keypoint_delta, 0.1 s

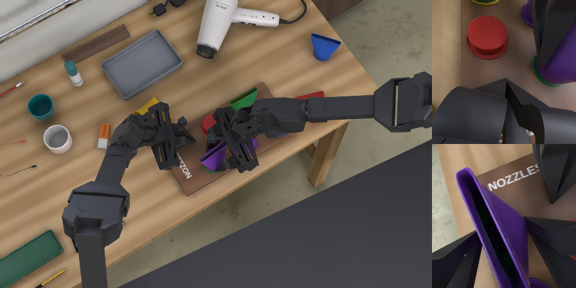R -41 1557 510, -48 86 -20, -40 -1 92, 48. L -100 1569 556, 57 81 13, 20 1 -98, 0. Camera 1596, -2 94 33, 100 3 0

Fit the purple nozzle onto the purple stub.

R497487506501497501501497478 L500500500500500500500500500
